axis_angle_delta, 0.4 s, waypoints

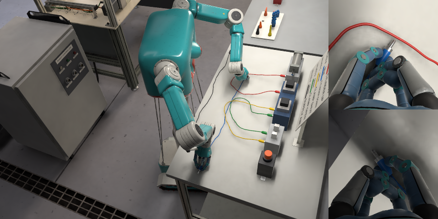R 167 -485 15, -18 -51 -84, 29 79 -54, 0, tips 0 16 97, 12 0 126, 0 -16 72, -11 0 126. L 404 161 16, 28 47 -84, 41 73 55, 0, tips 0 -16 97, 10 0 125, 0 16 72, -12 0 127. Base. Camera 319 -1294 1437, -21 63 -75, 98 13 -16

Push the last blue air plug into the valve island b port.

right position: -0.1 0.0 -0.2; rotation: 0.27 0.08 -0.96 0.6; thumb: 0.0 0.7 -1.3; index: -1.3 0.0 -0.5; middle: 0.0 -0.1 0.8; ring: 1.0 0.0 -0.4
left position: 0.0 0.1 -0.3; rotation: 0.34 -0.59 -0.73 0.6; thumb: 0.0 -0.8 -1.3; index: -1.2 0.0 -0.7; middle: 0.0 0.1 0.8; ring: 1.1 0.0 -0.4
base: -0.1 0.0 0.0
